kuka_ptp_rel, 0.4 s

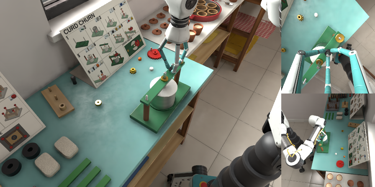R joints 63 83 -63 128 -93 92 66, 330 -312 972, 0 0 -100, -93 36 0, 20, tips 0 -16 199, 15 7 199, -14 8 199. Torso joints 391. Base. Camera 370 333 1556, 9 -64 -76, -99 -14 0

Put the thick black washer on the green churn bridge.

PTP_REL {A1 -0.52, A2 0.03, A3 -0.27, A4 0.05, A5 -0.53, A6 -0.59, A7 0.03}
GRIP(5.0)
